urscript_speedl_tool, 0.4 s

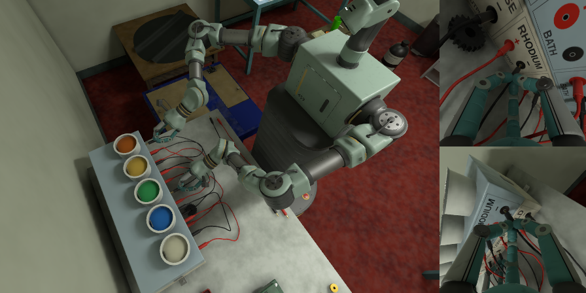R -238 853 503, -69 56 -45, 47 83 31, 2, tips 0 -7 146, 9 4 146, -9 4 146. L -135 942 328, -72 55 -43, -47 -84 -28, 2, tips 0 8 145, 9 -3 146, -9 -3 146. Base. Camera 1788, 2 88 48, 100 -2 0

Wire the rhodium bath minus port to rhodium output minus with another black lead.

speedl(in_tool([0.000, 0.000, 0.000, 0.00, 0.00, 0.00]), a=5) # right
rq_move(255) # right
set_thumb([0.000, 0.000, 0.000]) # right
set_index([0.000, 0.000, 0.000]) # right
set_middle([0.000, 0.000, 0.000]) # right
speedl(in_tool([0.004, -0.001, 0.001, 0.00, 0.00, 0.00]), a=5) # left
rq_move(255) # left
set_thumb([0.000, 0.000, 0.000]) # left
set_index([0.000, 0.000, 0.000]) # left
set_middle([0.000, 0.000, 0.000]) # left
set_base([0.000, 0.000, 0.000])
